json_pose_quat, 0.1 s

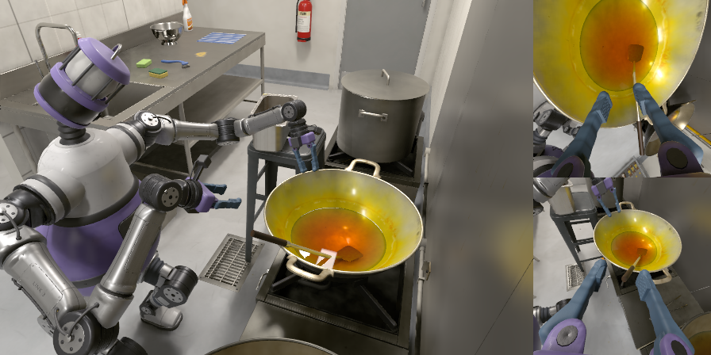R 479 33 601, 32 78 -53, 88 -46 -14, 48. L 590 438 465, 39 -28 -88, 87 -19 45, 36. Camera 847 -606 1172, -31 76 -57, 93 37 -1
{"right": {"position": [0.479, 0.033, 0.601], "rotation": [0.301, -0.767, -0.424, -0.377], "gripper": 0.048}, "left": {"position": [0.590, 0.438, 0.465], "rotation": [0.235, 0.769, 0.590, 0.073], "gripper": 0.036}}

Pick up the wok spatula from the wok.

{"right": {"position": [0.480, 0.057, 0.588], "rotation": [0.250, -0.809, -0.387, -0.363]}, "left": {"position": [0.614, 0.398, 0.440], "rotation": [0.270, 0.773, 0.571, 0.062]}}
